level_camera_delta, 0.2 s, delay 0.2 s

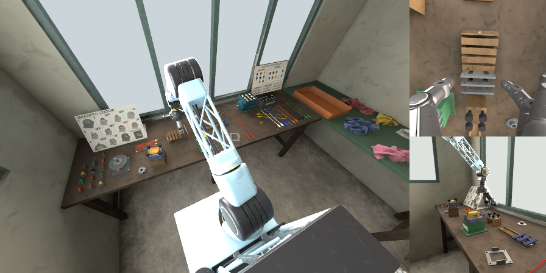R -215 811 805, 1 100 -1, -36 1 93, 104, tips 0 -65 176, 30 125 156, 0 62 178, -30 123 158. Camera 924, 0 76 65, 100 0 0

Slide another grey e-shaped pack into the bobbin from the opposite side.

R501502500501500500499t500501500i500500500m500500500r500502499
